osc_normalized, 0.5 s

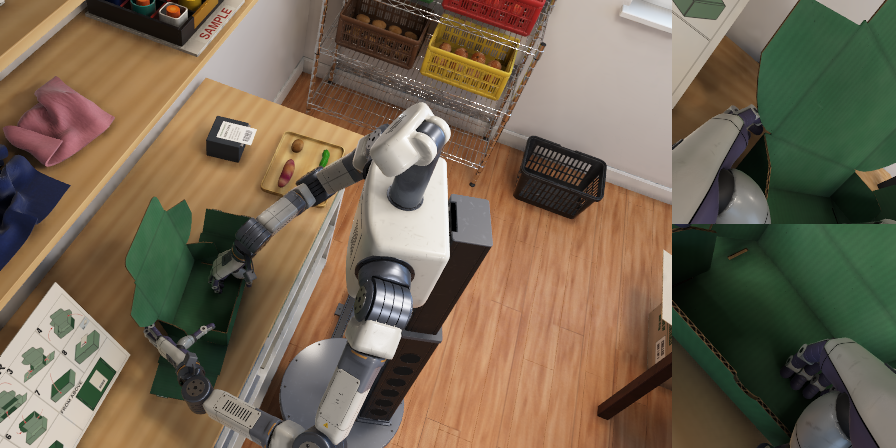R 408 -15 880, -29 -5 -96, 94 19 -29, 65, tips 15 9 124, 21 91 125, 4 87 126, -13 83 122, -28 85 109. L 517 133 929, -8 -99 -15, -99 6 12, 96, tips 15 33 110, 21 -126 110, 4 -127 112, -12 -127 108, -29 -121 88. Base. Camera 275 860 2366, -7 -61 -79, -98 -9 15

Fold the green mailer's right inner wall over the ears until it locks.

[0.000, 0.000, 0.000, 0.000, 0.000, 0.000, -0.29, 0.000, 0.000, 0.000, 0.000, 0.000, 0.000, 0.000, 0.000, 0.000, 0.000, 0.000, 0.000, 0.000, 0.000, 0.000, -0.075, -0.028, -0.074, -0.001, -0.130, 0.004, -1.00, 0.000, 0.000, 0.000, 0.000, 0.000, 0.000, 0.000, 0.000, 0.000, 0.000, 0.000, 0.000, 0.000, 0.000, 0.000, 0.000, 0.000, 0.000]
